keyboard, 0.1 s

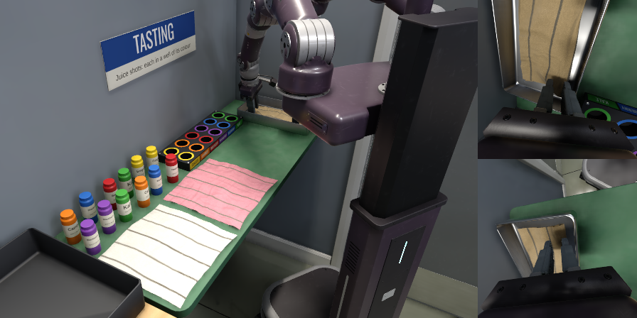R 230 654 1312, 13 96 25, -43 28 -85, 19. L 67 654 1397, 12 96 26, -44 29 -85, 19. Base. Camera 706, 1 54 84, 100 -2 0

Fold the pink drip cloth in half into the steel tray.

R> a1 r9 s2 k1 z3 L> r9 s3 k1 z3
